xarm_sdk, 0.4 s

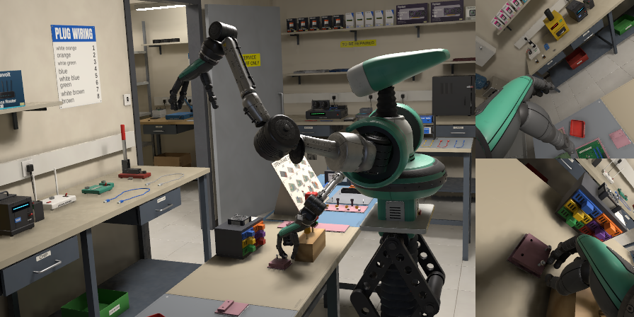R 380 -123 27, 0 0 -100, 99 -12 0, 17, tips 15 31 124, 24 63 125, 6 62 126, -10 40 66, -21 39 60. L 482 331 624, 0 0 -100, -100 1 0, 96, tips 15 12 123, 21 -106 124, 4 -106 125, -13 -107 122, -28 -104 102. Base. Camera -283 1816 763, 39 -90 -18, -92 -39 -6
right.set_servo_cartesian([379.8, -123.4, 27.4, 179.9, 0.3, 83.1])
right.set_gripper_position(147)
right.move_thumb(14.7, 31.0, 124.3)
right.move_index(23.9, 62.7, 125.4)
right.move_middle(6.4, 62.4, 125.7)
right.move_ring(-9.9, 39.9, 66.4)
right.move_little(-21.1, 39.2, 59.8)
left.set_servo_cartesian([482.1, 330.7, 624.4, 179.9, -0.3, -90.5])
left.set_gripper_position(850)
left.move_thumb(15.1, 12.0, 123.1)
left.move_index(21.1, -105.7, 124.2)
left.move_middle(4.0, -106.2, 125.3)
left.move_ring(-12.5, -106.9, 121.6)
left.move_little(-28.1, -104.4, 102.2)
base.move(0.0, 0.0, 0.0)

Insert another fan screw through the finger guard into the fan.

right.set_servo_cartesian([379.9, -122.8, 34.3, 179.3, 0.4, 82.4])
right.set_gripper_position(41)
right.move_thumb(14.8, 36.9, 124.4)
right.move_index(24.0, 56.0, 125.6)
right.move_middle(6.4, 55.2, 125.8)
right.move_ring(-9.9, 39.8, 66.4)
right.move_little(-20.7, 39.2, 59.8)
left.set_servo_cartesian([482.1, 330.9, 624.3, 179.9, -0.3, -90.5])
base.move(0.0, -0.2, 0.0)
